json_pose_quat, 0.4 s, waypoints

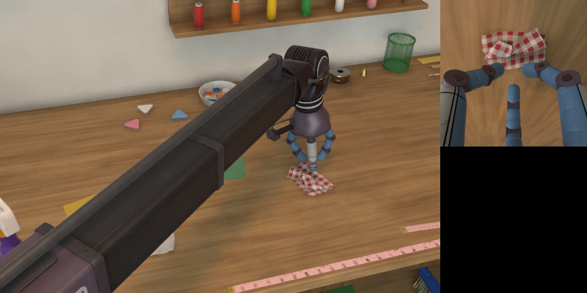R 970 -96 861, 12 -12 -99, 90 43 6, 27, tips 0 -22 147, 18 11 146, -18 10 146. Camera 84 -362 1580, 69 39 -60, 49 -87 0
{"arm": {"position": [0.970, -0.096, 0.861], "rotation": [0.084, 0.534, 0.841, -0.018], "gripper": 0.027, "thumb": [0.000, -0.022, 0.147], "index": [0.018, 0.011, 0.146], "middle": [-0.018, 0.010, 0.146]}}

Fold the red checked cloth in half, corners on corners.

{"arm": {"position": [0.967, -0.097, 0.860], "rotation": [0.073, 0.405, 0.911, -0.002], "index": [0.019, 0.011, 0.147], "middle": [-0.019, 0.011, 0.147]}}
